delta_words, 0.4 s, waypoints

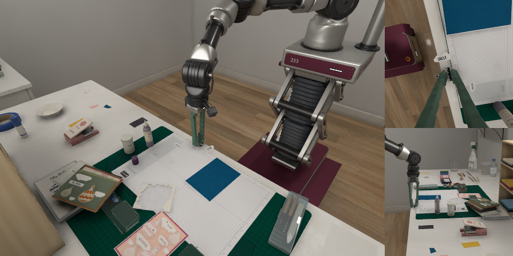R 12 536 651, 1 100 1, -68 1 -73, 9. Camera 557, -1 59 80, 100 2 0

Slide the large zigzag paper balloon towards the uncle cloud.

R right 2 up 18 away 3 tipnear 8 tipleft 8 open 9
